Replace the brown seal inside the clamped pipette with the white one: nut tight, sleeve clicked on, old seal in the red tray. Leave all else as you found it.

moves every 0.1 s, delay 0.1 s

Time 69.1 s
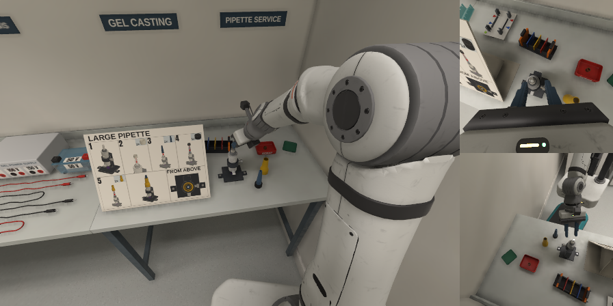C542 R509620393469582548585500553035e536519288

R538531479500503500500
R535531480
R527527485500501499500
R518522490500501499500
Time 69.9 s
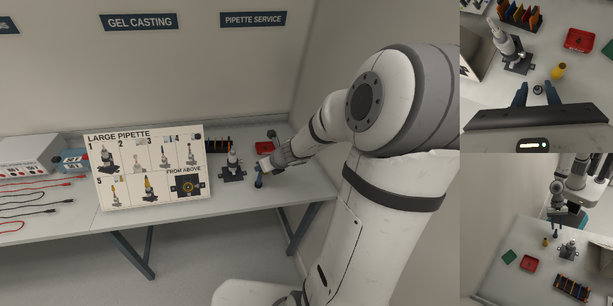C542 R530639381472582550587500549035e542520291

hold
hold
hold
R500509500500500500506
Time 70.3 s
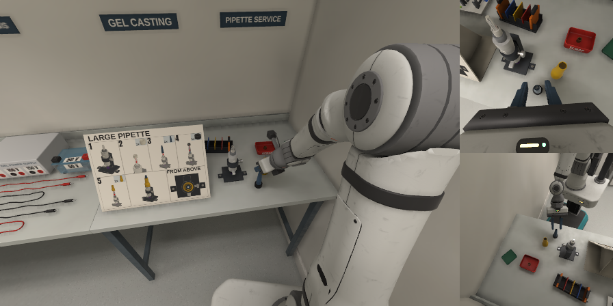C542 R530640381472582550587500549035e542520291

R500519500
R500532501
R500538502
R500535502
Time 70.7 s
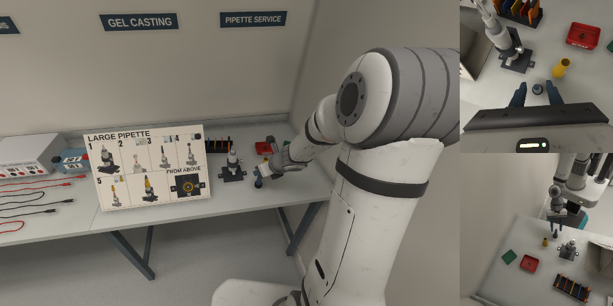C542 R530647381472582550587500549041e542523298

R500527501
R500516500
R500508500
R500503500
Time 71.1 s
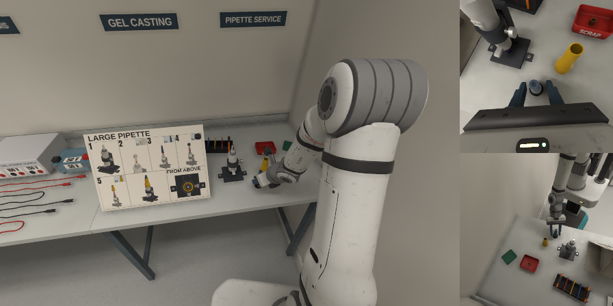C542 R530659382472582550587500549041e543528309

hold
hold
hold
hold
R500500499500501500460
